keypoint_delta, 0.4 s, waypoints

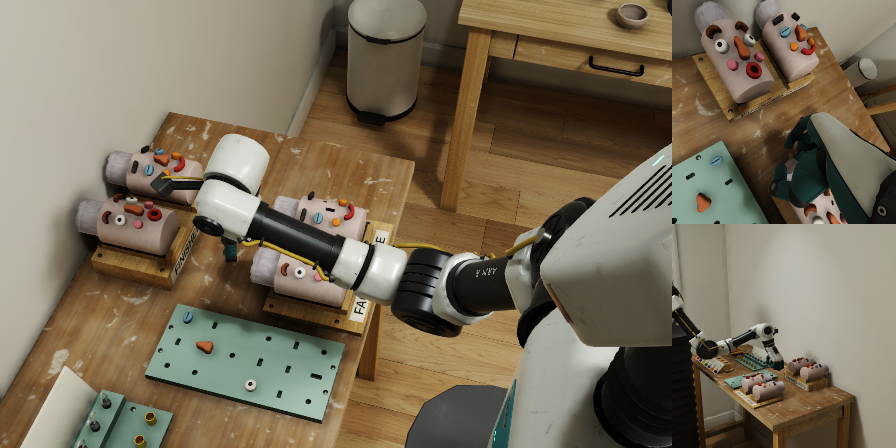R -160 1010 745, 1 92 -38, -21 37 90, 13, tips 17 27 106, 18 67 108, 6 44 74, -10 40 66, -21 39 60. Base. Camera 1107, 1 78 62, 100 -1 0

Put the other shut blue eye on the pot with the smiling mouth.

R456531411485527577506506573t500500501m500500500r500500499l500500500 B500500500
